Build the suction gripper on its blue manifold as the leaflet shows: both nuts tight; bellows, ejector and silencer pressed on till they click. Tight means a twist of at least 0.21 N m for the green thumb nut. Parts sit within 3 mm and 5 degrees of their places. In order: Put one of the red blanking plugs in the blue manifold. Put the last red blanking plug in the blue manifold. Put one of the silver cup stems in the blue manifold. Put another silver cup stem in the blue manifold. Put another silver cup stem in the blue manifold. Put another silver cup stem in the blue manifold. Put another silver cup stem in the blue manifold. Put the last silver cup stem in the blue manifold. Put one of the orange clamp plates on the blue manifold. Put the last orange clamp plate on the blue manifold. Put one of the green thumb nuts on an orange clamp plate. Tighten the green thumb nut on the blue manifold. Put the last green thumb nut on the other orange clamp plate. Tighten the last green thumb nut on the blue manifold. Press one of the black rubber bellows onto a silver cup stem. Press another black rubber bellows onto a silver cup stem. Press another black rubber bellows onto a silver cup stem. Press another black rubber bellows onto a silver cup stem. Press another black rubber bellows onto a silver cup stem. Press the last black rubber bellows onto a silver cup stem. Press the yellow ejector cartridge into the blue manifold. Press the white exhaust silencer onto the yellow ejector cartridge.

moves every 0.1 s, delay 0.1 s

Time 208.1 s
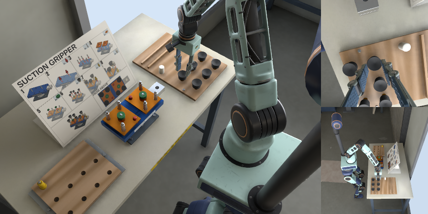C555 R520730461500600500421500561038e541591409

hold
hold
hold
hold
R500508500
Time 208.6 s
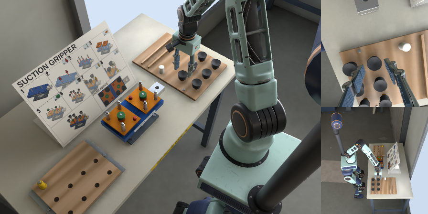C555 R520730461500600500421500561056e541591409

R500518499
R499521500
R499517500
R500510500
hold
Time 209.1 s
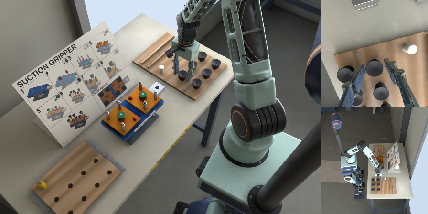C555 R520739461500600500421500561056e539596413

hold
hold
R500500500500500500460
R500500500500500500460
R500500500500500500460
R500500500500500500460
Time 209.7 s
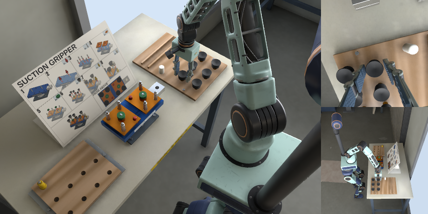C555 R520739461500600500421500561041e539596413

R500500500500500500490
R500500500500500500490
R500497500500500500490
R500490500
R498481497
